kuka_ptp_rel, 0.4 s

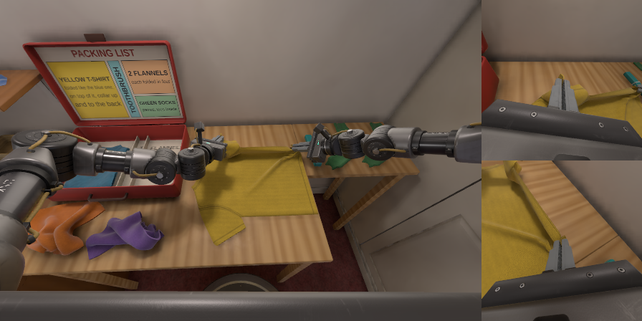R joints 85 46 -125 92 -1 3 -124, 633 -219 60, 48 63 -61, 88 -33 34, 3. L joints 71 30 -109 109 15 -63 -96, 626 80 114, 87 -27 -42, -30 -95 0, 3. Torso joints 686. Base. Head 0 52. Camera 125 0 625, 62 0 -79, 0 -100 0

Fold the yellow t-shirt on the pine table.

R: PTP_REL {A1 -0.41, A2 0.60, A3 1.27, A4 -0.24, A5 -2.07, A6 2.71, A7 -11.62}
R: GRIP(0.0)
L: PTP_REL {A1 0.40, A2 -0.70, A3 -6.35, A4 1.68, A5 13.58, A6 -0.35, A7 -8.45}
L: GRIP(0.0)
